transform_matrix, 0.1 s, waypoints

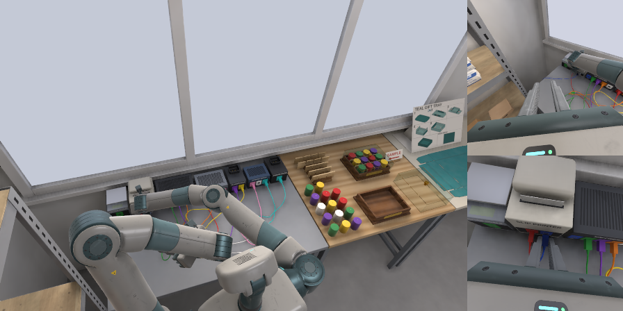R 785 142 47, 47 -9 -88, -19 -98 0, 17. L 365 156 403, 64 50 -57, 62 -79 1, 30. Base. Camera -183 212 1348, 61 -35 -71, -47 -88 3
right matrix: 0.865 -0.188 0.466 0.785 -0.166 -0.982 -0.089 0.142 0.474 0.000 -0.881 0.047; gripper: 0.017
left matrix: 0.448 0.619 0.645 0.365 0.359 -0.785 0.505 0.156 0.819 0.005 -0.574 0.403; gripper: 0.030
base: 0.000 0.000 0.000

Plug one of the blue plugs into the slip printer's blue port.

right matrix: 0.866 -0.183 0.466 0.796 -0.159 -0.983 -0.090 0.139 0.475 0.003 -0.880 0.047; gripper: 0.000
left matrix: 0.449 0.619 0.644 0.366 0.358 -0.785 0.505 0.156 0.819 0.004 -0.574 0.403
base: 0.001 0.000 0.000
